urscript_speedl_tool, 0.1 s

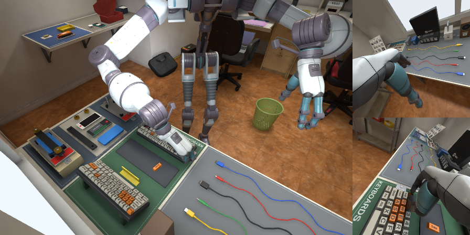R 26 691 462, 8 99 8, 72 0 -70, 1, tips 24 42 133, 27 72 136, 9 55 81. L 400 432 479, 0 100 0, -8 0 100, 119, tips 21 14 152, 30 -130 154, 6 -130 154. Base. Camera 722, -1 70 72, 100 1 0

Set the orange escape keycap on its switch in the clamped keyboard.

speedl(in_tool([0.000, 0.000, 0.000, 0.00, 0.00, 0.00]), a=5) # right
rq_move(251) # right
set_thumb([0.000, -0.010, 0.000]) # right
set_index([-0.001, 0.010, 0.000]) # right
set_middle([0.000, 0.000, 0.011]) # right
speedl(in_tool([0.000, 0.000, 0.000, 0.00, 0.00, 0.00]), a=5) # left
rq_move(0) # left
set_thumb([0.000, 0.000, 0.000]) # left
set_index([0.000, 0.000, 0.000]) # left
set_middle([0.000, 0.000, 0.000]) # left
set_base([0.000, 0.000, 0.00])
